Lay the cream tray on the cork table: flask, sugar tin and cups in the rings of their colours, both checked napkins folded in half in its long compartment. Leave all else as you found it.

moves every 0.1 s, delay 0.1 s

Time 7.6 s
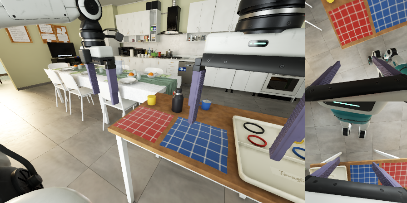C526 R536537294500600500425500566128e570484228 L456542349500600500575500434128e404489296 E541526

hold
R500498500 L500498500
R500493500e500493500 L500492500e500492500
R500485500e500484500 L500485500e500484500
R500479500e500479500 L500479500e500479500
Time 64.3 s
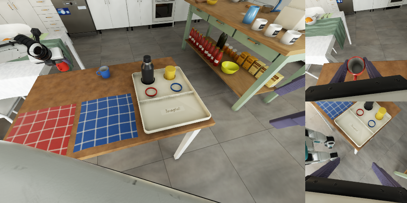C552 R588564299476595518561500580128e634516220 L363600406475572565594500535059e379534289 E514552

L510496488500501500500
L519493477500502500500
L529490469501504500500
L537490466500505500500
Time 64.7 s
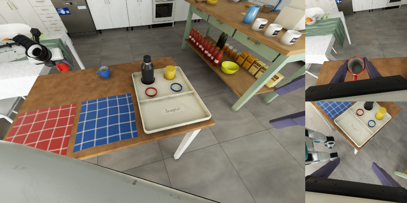C552 R588564299476595518561500580128e634516220 L370597399476572566594501533059e373533281 E514552

L542491468499506499500
L546493470499506499500
L548495472500506500500
L550496475500506500500
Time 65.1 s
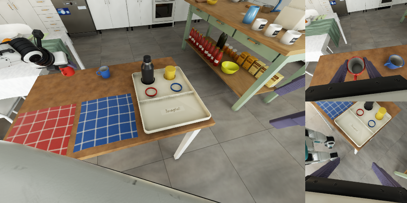C552 R588564299476595518561500580128e634516220 L388594385482572568597500525059e369533272 E514552

L551497477499506500500
L552498479499506500500
L553499481500506499500
Re500500499 L554500482500506499500e507496516
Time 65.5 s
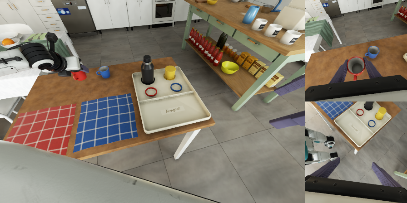C552 R588564299476595518561500580128e633516220 L411592376488572569599501517059e370533274 E514552

L554500484499506500500
L553499486500506500500
L554502486499506500500
L554501487500507500500e521497530
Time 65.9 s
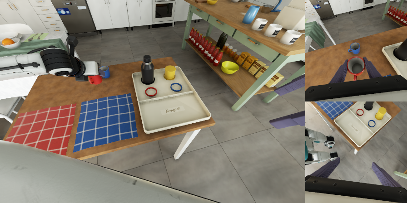C552 R588564299476595518561500580128e633516220 L435592369494572570600500508059e376531285 E514552

L555502489500507500500e526497533
L555504491500506499500e530497534
L555505493499506499500
L555505495500506500500
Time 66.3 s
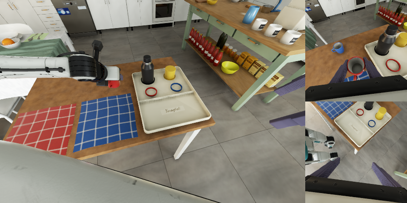C552 R588564299476595518561500580128e633516220 L459593364501572570600500498059e389530300 E514552

L555508498500506500500
L555509502500506500500e544503528
L553511506500506500500e543503524
L550512508500505499500e542505519
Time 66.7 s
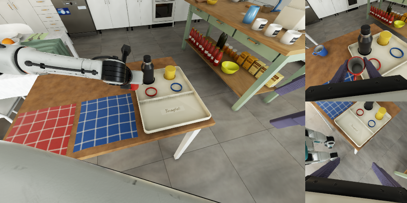C552 R588564299476595518561500580128e633516220 L483597364507572569599501490059e408532313 E514552

L540512509500504499500
L529509509500504499500
L515504506
L504501502
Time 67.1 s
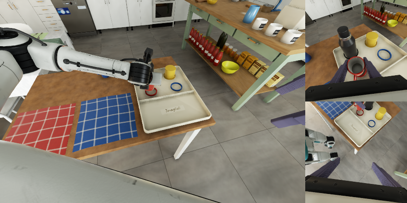C552 R588563299476595518561500580128e633516220 L498601367511572569599500485059e419533317 E514552

hold
hold
L500507499
L500515499
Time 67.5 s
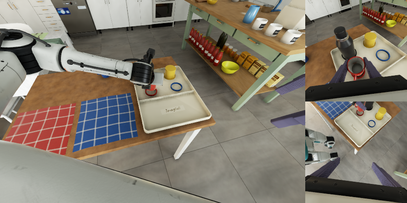C552 R588563299476595518561500580128e633516220 L500601368512572569599500484059e419534317 E514552

L499516499
L499512500
L500510500
L500510500
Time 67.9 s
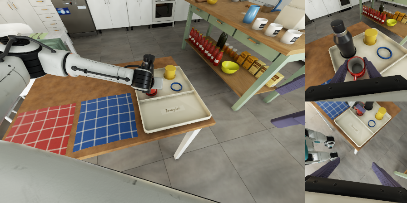C552 R588563299476595518561500580128e633516220 L499608368511572569599500484059e420538317 E514552

L500506500
hold
hold
L500502499500500500518
hold
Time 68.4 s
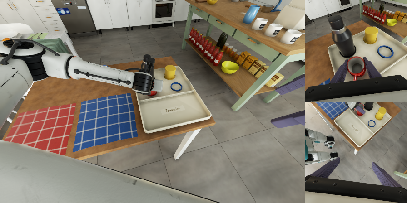C552 R588563299476595518561500580128e633516220 L499610368511572569599500484059e420539317 E514552

hold
hold
hold
hold
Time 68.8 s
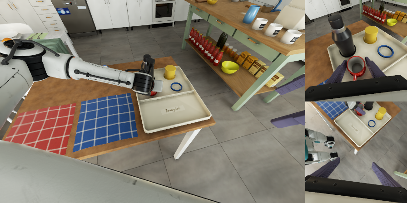C552 R588563299476595518561500580128e633516220 L499610368511572569599500484077e420539317 E514552

hold
hold
L498488491
L496475480e494485499
L494465472e490480498
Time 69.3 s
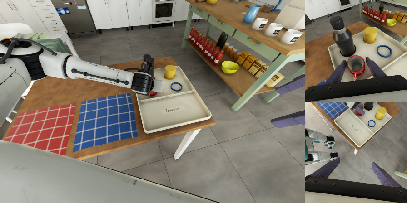C552 R588563299476595518561500580128e633516220 L499605363512572569599500484077e418536317 E514552

Re500497498 L490463472499501501518e486479496
Re499498499 L476470489499505501500e467481488
Re500504502 L462481508498508501500
L455488520497510501500
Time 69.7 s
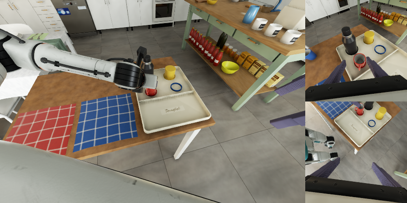C552 R588563299476595518561500580128e633516220 L488592358515573567597501477095e404529311 E514552

L455493524497511501500
L455496525498511501500
L454498524498511502500
L453499525498512502500
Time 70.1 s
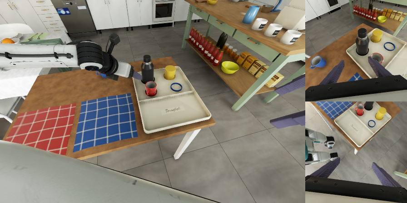C552 R588563299476595518561500580128e634516220 L468590369525576561592501461095e385528296 E514552

L454500525498512501500e479499475
L454502524498511501500e485498480
L454503524499511502500
L454504524498512502500
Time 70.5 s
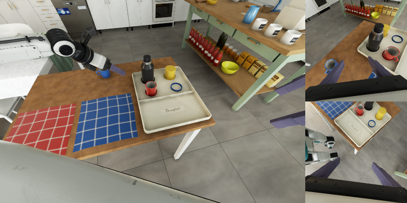C552 R588563299476595518561500580128e633516220 L448590380534578553584501445095e377528287 E514552

L455505524498512502500
L456507522498511501500
L460508521498510501500
L466507518499508502500
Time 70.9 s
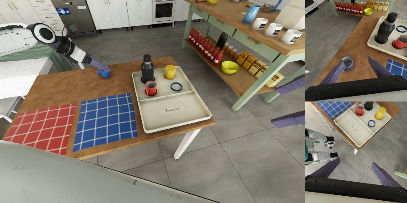C552 R588563299476595518561500580128e633516220 L430593389541580545574500433095e378529288 E514552

L473505514500507502500
L484503508500504501500
hold
hold
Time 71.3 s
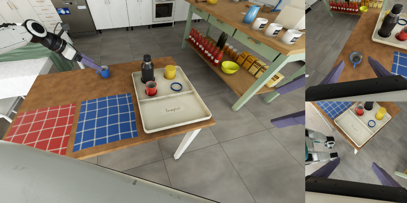C552 R588563299476595518561500580128e633516220 L421595394543581540568500427095e382531293 E514552

hold
L506513506
L512525513e514504516
L516531516
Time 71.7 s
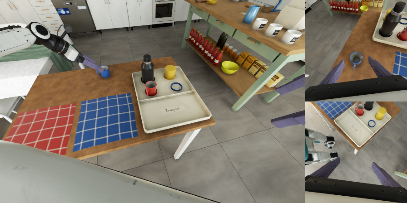C552 R588563299476595518561500580128e633516220 L424601396543581540568500427095e385533296 E514552

L515529515
L512524511
L509517509500499501460
L505510505500499501460
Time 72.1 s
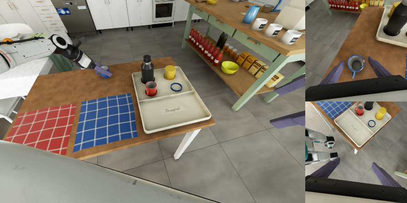C552 R588564299476595518561500580128e633516220 L429611402542581540569500427095e392538302 E514552

L503504502500500500460
hold
L500501500500500500464
hold
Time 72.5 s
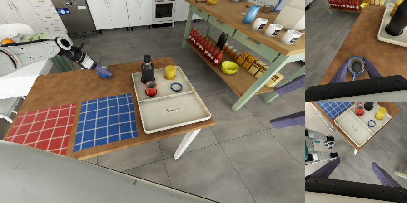C552 R588564299476595518561500580128e633516220 L430613402542581540569500428060e393539303 E514552

hold
hold
L500498500
L500487500
L500475500
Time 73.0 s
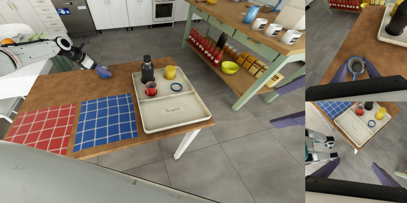C552 R588564299476595518561500580128e633516220 L430612402542581540569500427059e392538302 E514552

L500470500
L500474500
L500485501
L500495500
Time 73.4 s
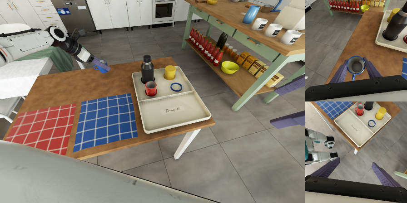C552 R588564299476595518561500580128e633516220 L430600402542581541569500428059e391534302 E514552

hold
hold
L504489490
Re500500500 L510478479500499500500e481485482
